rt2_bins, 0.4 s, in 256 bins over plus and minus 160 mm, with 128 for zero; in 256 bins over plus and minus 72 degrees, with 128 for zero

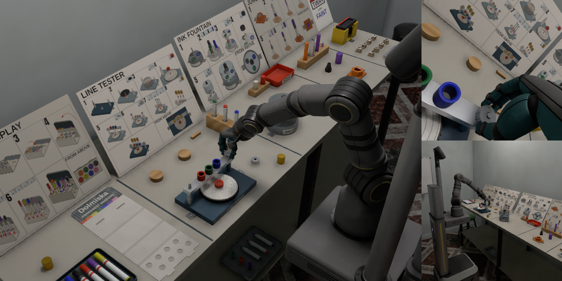R 490 34 932, 0 1 -100, 96 -28 -1, 19, tips 11 23 104, 22 54 105, 6 56 105. Base. Camera -228 975 1920, 50 -60 -62, -77 -64 -1

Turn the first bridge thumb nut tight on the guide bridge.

0 128 128 129 128 127 89 242 128 128 128 128 128 128 128 128 128 128 128 128
